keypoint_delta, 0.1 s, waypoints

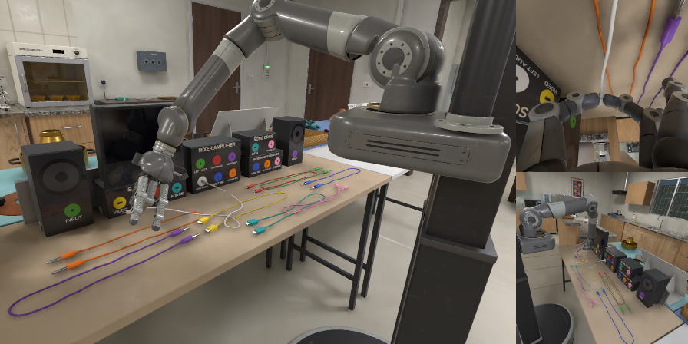R -331 378 739, -37 86 -34, 55 -9 -83, 4, tips 0 -16 158, 30 107 170, 0 11 161, -30 111 168. Base. Camera 437, 1 32 95, 100 -4 0

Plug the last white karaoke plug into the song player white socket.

R500499500503499496498500503t500510495i500489505m500483490r500488507
